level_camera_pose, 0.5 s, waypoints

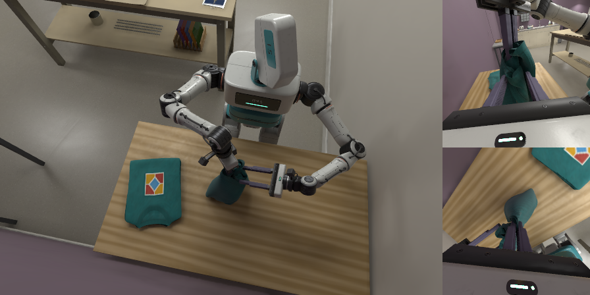R 27 1041 337, 12 99 -11, -49 16 86, 5. L 94 1073 327, -93 26 25, 25 -1 97, 51. Base. Camera 1384, 0 92 39, 100 0 0
R507760334512599489451516586005 L524768332407526525525499597051 B500500500

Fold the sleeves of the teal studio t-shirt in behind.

R507760334512599489452516586002 L522768332406526524525500597039
